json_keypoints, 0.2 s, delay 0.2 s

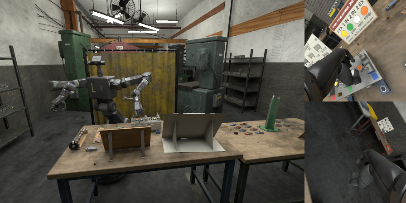R 531 -46 203, -5 -10 -99, 90 -43 0, 18, tips 17 24 107, 17 70 108, 6 43 74, -10 40 66, -22 39 60. L 291 558 124, -5 9 -99, -90 -43 0, 18, tips 17 -24 107, 17 -70 107, 6 -43 74, -10 -41 65, -21 -39 59. Base. Camera 1398 1050 590, -92 -29 -26, -30 95 -1
{"right": {"points": [537.1, -34.0, 322.1, 514.2, -37.4, 202.9, 548.2, -53.6, 202.8], "thumb": [16.7, 24.0, 106.8], "index": [17.0, 70.0, 107.7], "middle": [6.5, 43.4, 74.0], "ring": [-9.7, 40.4, 66.0], "little": [-21.7, 39.2, 59.9]}, "left": {"points": [296.8, 546.9, 243.2, 274.1, 549.9, 123.9, 308.1, 566.2, 123.8], "thumb": [16.7, -23.9, 106.5], "index": [17.0, -69.7, 107.4], "middle": [6.4, -43.5, 74.1], "ring": [-10.1, -40.9, 64.6], "little": [-21.1, -39.0, 59.3]}, "base": [0.0, 0.0, 0.000]}

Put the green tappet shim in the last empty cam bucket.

{"right": {"points": [537.0, -34.1, 322.2, 514.1, -37.4, 202.9, 548.1, -53.6, 202.8], "thumb": [16.6, 24.1, 106.8], "index": [16.9, 70.0, 107.6], "middle": [6.5, 43.8, 73.4], "ring": [-9.7, 39.9, 65.3], "little": [-21.4, 38.4, 59.2]}, "left": {"points": [300.8, 542.8, 259.9, 277.9, 545.9, 140.6, 312.7, 562.0, 140.5], "thumb": [16.7, -23.0, 106.5], "index": [17.0, -70.6, 107.4], "middle": [6.4, -43.5, 73.8], "ring": [-10.1, -39.9, 65.9], "little": [-21.0, -39.1, 59.7]}, "base": [0.0, -0.1, 0.000]}
